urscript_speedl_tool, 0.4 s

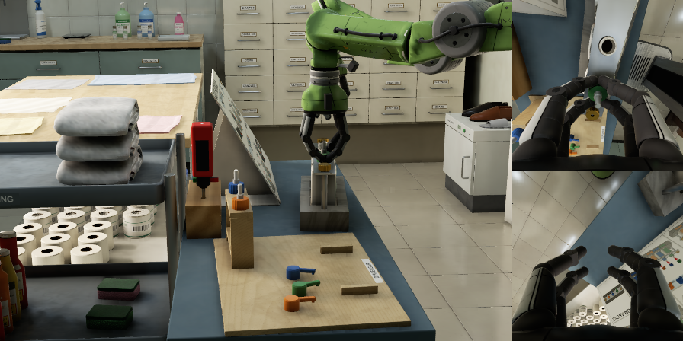R 180 350 1900, 0 100 0, -70 0 -72, 30, tips 19 -23 146, 18 23 147, -18 23 147, -18 -23 147. L 136 372 1532, 0 100 0, 100 0 10, 0, tips 19 7 145, 18 -7 145, -18 -9 145, -18 9 145. Base. Camera 519, 0 26 97, 100 1 0

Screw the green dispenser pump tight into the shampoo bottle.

speedl(in_tool([0.000, 0.000, 0.000, 0.00, 0.00, 0.00]), a=5) # right
rq_move(194) # right
set_thumb([0.000, 0.000, 0.000]) # right
set_index([0.000, 0.000, 0.000]) # right
set_middle([0.000, 0.000, 0.000]) # right
set_ring([0.000, 0.000, 0.000]) # right
speedl(in_tool([0.000, 0.000, 0.000, 0.00, 0.00, 0.00]), a=5) # left
rq_move(202) # left
set_thumb([0.000, 0.026, 0.004]) # left
set_index([0.000, -0.036, 0.009]) # left
set_middle([0.000, -0.034, 0.008]) # left
set_ring([0.000, 0.031, 0.009]) # left
set_base([0.000, 0.000, 0.000])
